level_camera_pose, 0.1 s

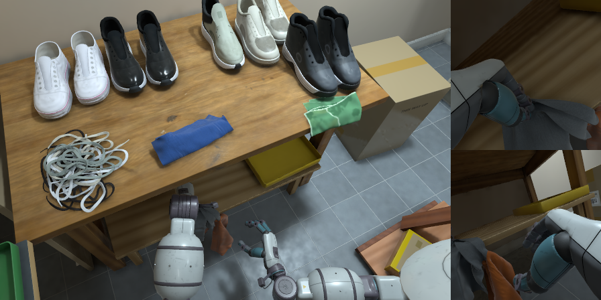R 99 1186 398, -69 50 53, 40 -35 85, 57, tips 22 19 153, 30 98 155, 6 97 154. L -123 1114 485, 1 100 -6, 27 -6 -96, 0, tips 19 -52 153, 31 -60 154, 6 -61 154. Base. Camera 1495, 1 83 56, 100 -1 0
R525796349431550553540465585057t500500500i500500500m500500500 L469779371501600494527494404000t500500500i500500500m500500500 B500500500

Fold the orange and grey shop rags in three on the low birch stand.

R519797352430550551538466586055t500499500i500497500m500498500 L469779371502600494527494404000t504483494i498511495m500503498
